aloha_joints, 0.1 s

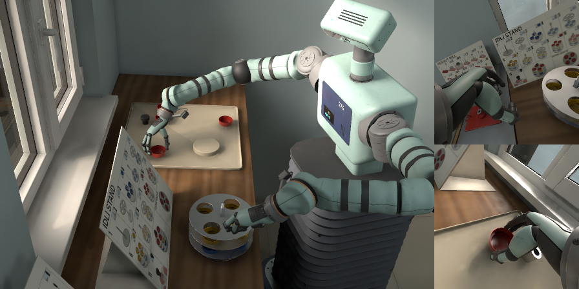R joints 47 57 -39 72 98 -53 17, 608 -307 30, -7 30 -95, 97 22 0, 54, tips 13 6 104, 18 73 105, 4 72 105. L joints 81 100 -76 112 106 -43 51, 515 328 233, 1 -35 -94, -100 1 -2, 26, tips 13 -13 91, 13 -66 92, 6 -37 63. Torso joints 222. Base. Camera 841 1094 1070, -25 -77 -58, -96 28 5
[1.412, 1.747, -1.322, 1.960, 1.859, -0.749, 0.892, 0.33, 0.013, -0.013, 0.091, 0.013, -0.066, 0.092, 0.006, -0.037, 0.063, 0.816, 0.988, -0.681, 1.264, 1.705, -0.926, 0.296, 0.67, 0.013, 0.006, 0.104, 0.018, 0.073, 0.105, 0.004, 0.072, 0.105, 0.222, 0.000, 0.000, 0.000]

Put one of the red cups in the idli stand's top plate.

[1.412, 1.747, -1.322, 1.960, 1.859, -0.749, 0.892, 0.32, 0.013, -0.013, 0.091, 0.013, -0.066, 0.092, 0.006, -0.037, 0.063, 0.817, 0.990, -0.681, 1.265, 1.706, -0.928, 0.297, 0.60, 0.013, 0.009, 0.104, 0.018, 0.071, 0.105, 0.004, 0.070, 0.105, 0.222, 0.000, 0.000, 0.000]
